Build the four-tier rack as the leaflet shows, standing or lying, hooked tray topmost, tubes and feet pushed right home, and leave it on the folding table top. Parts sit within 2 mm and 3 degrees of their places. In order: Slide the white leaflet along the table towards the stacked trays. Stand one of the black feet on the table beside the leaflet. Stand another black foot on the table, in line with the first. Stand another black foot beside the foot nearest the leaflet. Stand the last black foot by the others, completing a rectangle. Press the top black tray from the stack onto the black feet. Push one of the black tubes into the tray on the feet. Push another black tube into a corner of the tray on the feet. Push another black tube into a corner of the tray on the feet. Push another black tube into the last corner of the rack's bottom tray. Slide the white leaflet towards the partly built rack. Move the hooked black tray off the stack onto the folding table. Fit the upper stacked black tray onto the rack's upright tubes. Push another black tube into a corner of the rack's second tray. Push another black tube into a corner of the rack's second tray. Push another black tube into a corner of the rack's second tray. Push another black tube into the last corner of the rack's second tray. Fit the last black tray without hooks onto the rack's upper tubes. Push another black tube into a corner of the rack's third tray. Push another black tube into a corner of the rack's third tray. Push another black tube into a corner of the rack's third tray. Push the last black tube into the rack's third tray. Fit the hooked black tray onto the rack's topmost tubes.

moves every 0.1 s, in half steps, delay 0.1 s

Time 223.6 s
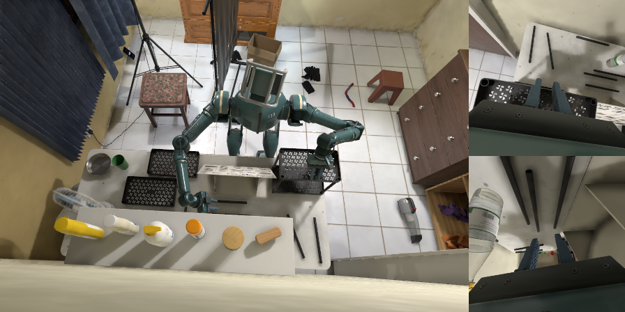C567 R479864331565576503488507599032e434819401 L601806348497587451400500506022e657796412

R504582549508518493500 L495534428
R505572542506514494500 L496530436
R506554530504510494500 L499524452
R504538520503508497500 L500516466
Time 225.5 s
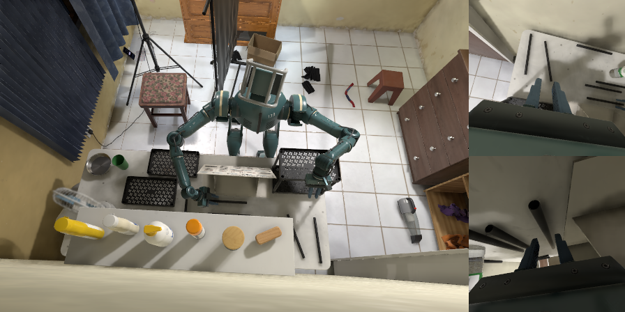C567 R479889342569572496505500600032e422830414 L600814329497587450400500506022e651799403

R500520500
R500514500
hold
R500502500
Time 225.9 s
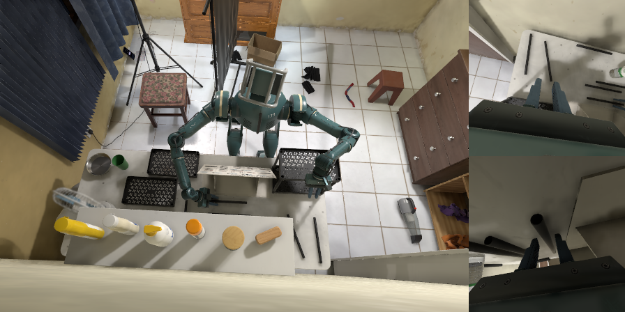C567 R479893342569572496505500600032e423832413 L600814329497587450400500506022e651799403

R500500500500500500468
hold
hold
hold
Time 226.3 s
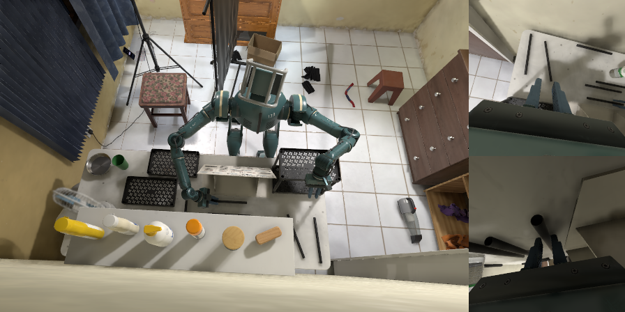C567 R479893342569572496505500600015e423832413 L600814329497587450400500506022e651799403

hold
hold
R500498500
R500490500
R498482501
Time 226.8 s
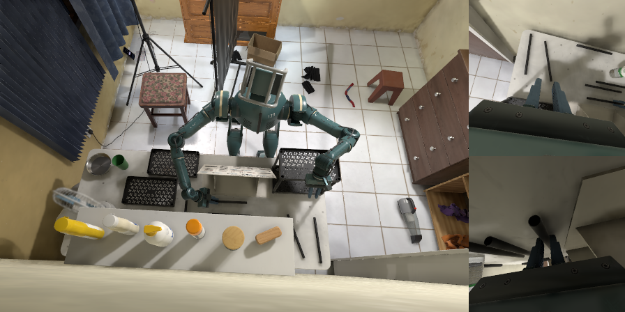C567 R479893342569572496505500600013e423832413 L600814329497587450400500506022e651799403

R498486501
R500494500
hold
hold
R500474500 L504500501502492506540
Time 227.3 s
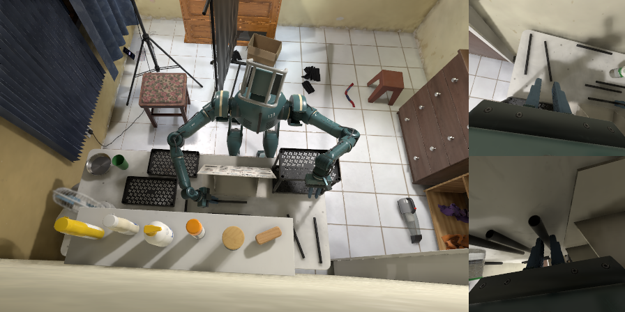C567 R479890342569572496505500600013e423831413 L600814329497587450400500506022e651799403

R500444500 L508502499504484511540
R500426494e494464500 L515502499503478516540
R501416485 L519500500504474520540
R502406480498498501500 L523500501505472522540
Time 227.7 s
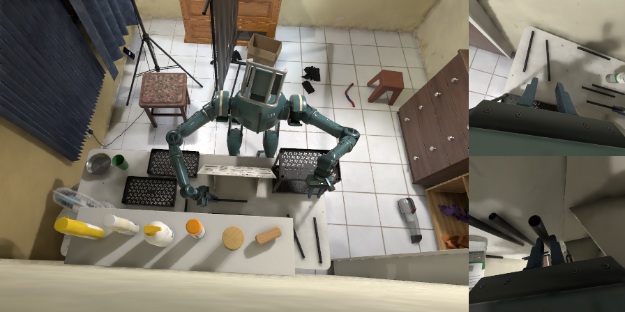C567 R479880341569572496506501600013e422827414 L602815329495587451400492495040e651799404

R502398480495494504500 L525500500505472522500
R502392480494492506500 L527500500505472522500
R500390481492492507500e517450480 L527500500505472522500
R501394483492492507500e519448481 L527500500505472522500
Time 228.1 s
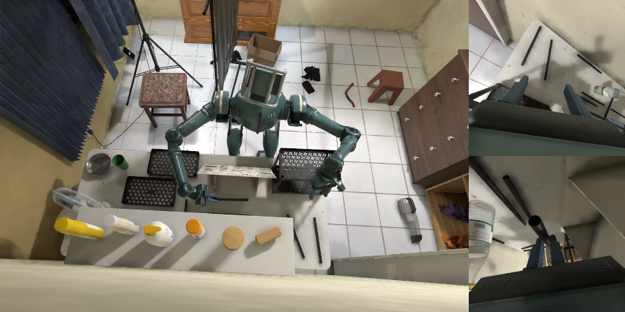C567 R479858337568574496502504600013e423818411 L607814329491588453406476474076e654801406

R501392485490490508500e523452480 L527500500505472522500
R502392487490488508500e527452481 L527502498504472520500
R501390489488488508500e530446482 L527502498504472520500
R502392493487488511500e532444488 L527500500505472522500
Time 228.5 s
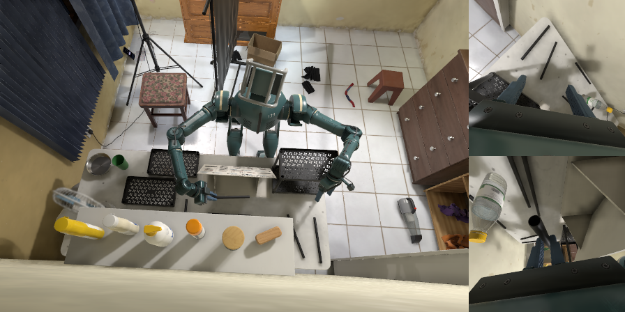C567 R479834333564577495494511599013e428807407 L613815329487588454419464453080e657802408

R502394499485486511500e534446487 L529498499505472522500
R501394508482482514500e533442491 L529498499505472522500
R501400516480480517500e528442501 L527500500505472522500
R501420529478478518500e511454513 L529500499505472522500
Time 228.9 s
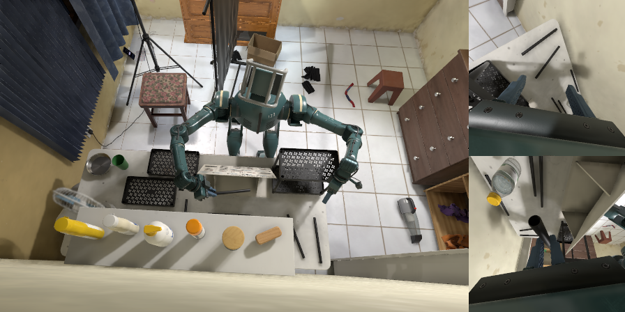C567 R479810333557582493482521596013e435795404 L620814328482587455438454436080e659804411

R500444540477476518500 L528500497504472520500
R498474551477476518500 L527500498504472520500
R497500562477476518500 L527498498505472522500
R496532573478476518500 L527498498505472522500
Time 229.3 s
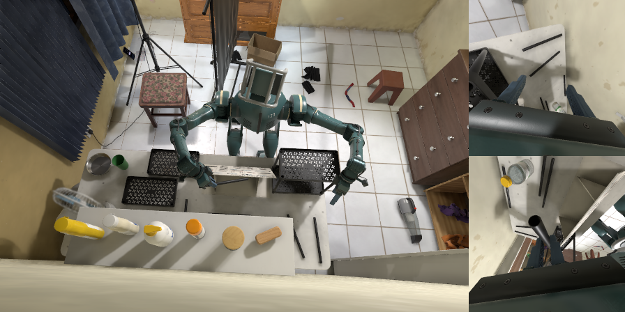C567 R480797342546588487462533586013e434788409 L626814328478586454462449423080e661805414

R498554578480478515500 L525500498505472522500e509500516
R498570578482480514500 L525500498505472522500
R496576573483482514500e447536562 L525498498504472520500
R498578564487484511500 L521500499504474518500
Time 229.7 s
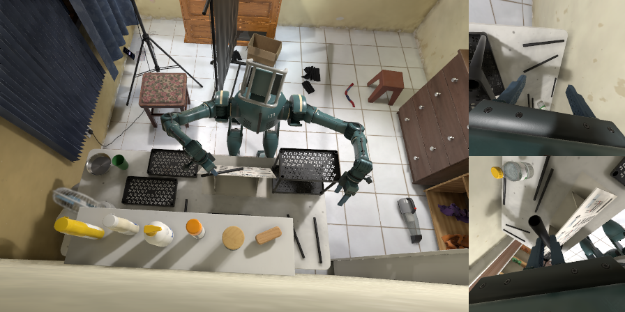C567 R479808358537590479443540572013e420795422 L632814327474584452488448416080e663806416

R500572557489486510500 L516500499503476516500
R499558542490488509500 L510500499502482514500
R499538528494492506500 L506500498501488510500
R499520515497496503500 L504500499
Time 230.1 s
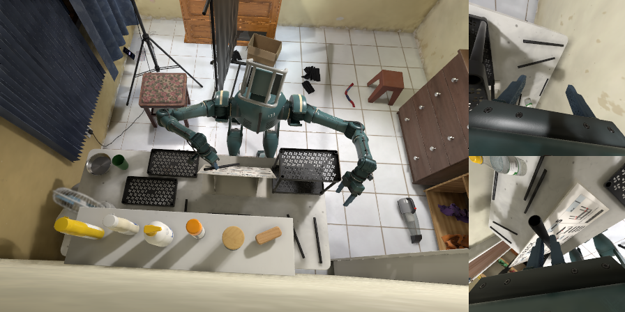C567 R479823371532591473433542561013e412802433 L635814327472581449509450414080e664807418

R499506504 L502500499501498502500
hold
hold
hold
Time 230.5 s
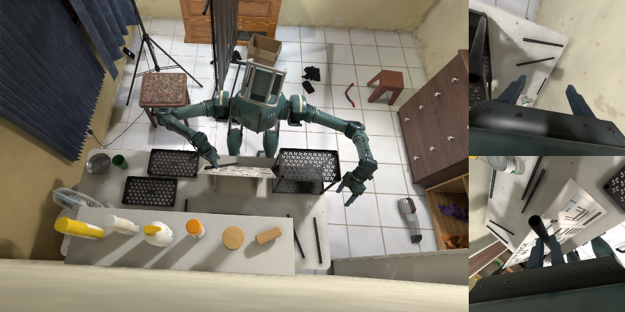C567 R479826372531591472431542559013e411803435 L636814327471581449514451414080e664807419

hold
L498500501
L497500499
hold
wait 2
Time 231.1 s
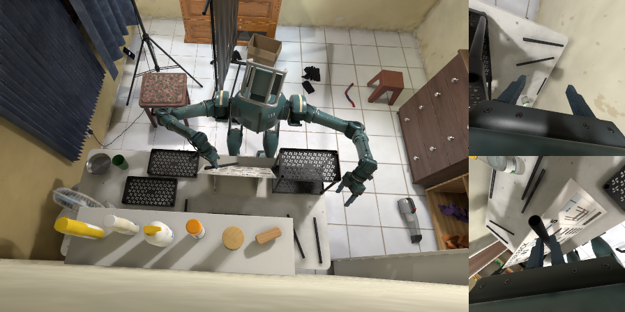C567 R479826372531591472431542559013e411803435 L635814327471581449513450414080e664807418

hold
B500501499
B499504497
B497507495
B496509494
B495511492
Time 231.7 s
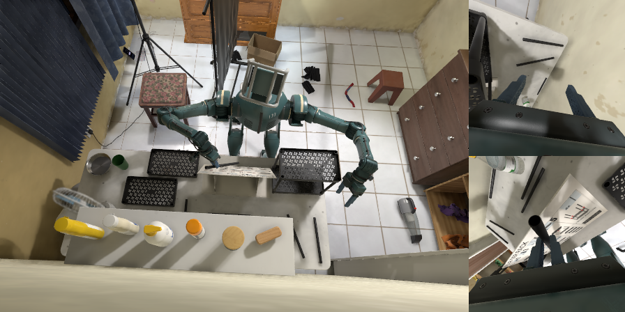C567 R480826374531591472432542560013e413803436 L636814326471581449512451414080e665807418

B494513490
B494515489
B493516488
B492518487
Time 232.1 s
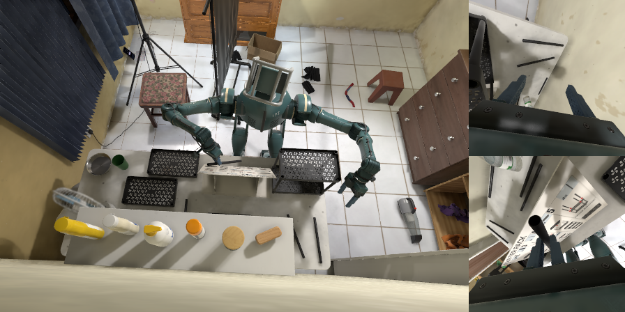C567 R484826378530591471434542562013e417803442 L638814326469581450510450414080e669807416

B491521486
B490523484
B489525482
B489526481
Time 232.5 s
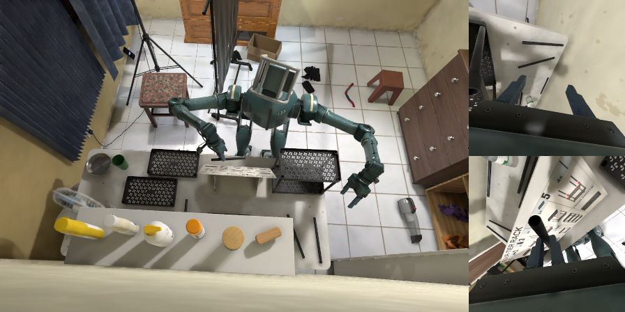C567 R489826384528591470437542565013e426803451 L641814325467581452506451413080e676807414

B488528480
B488529479
B487531478
B487532477
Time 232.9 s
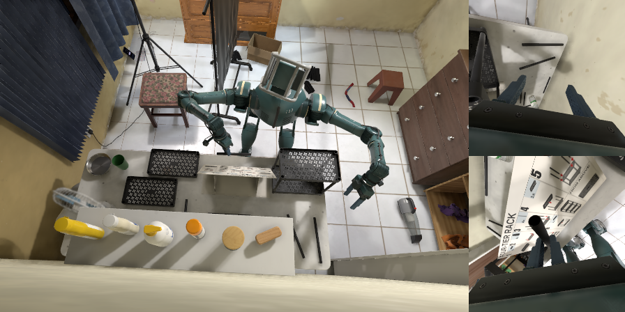C567 R496826392526591468441542569013e437803462 L644814324464581454500450413080e685807410

B486534476
B485535475
B485536474
B485537474
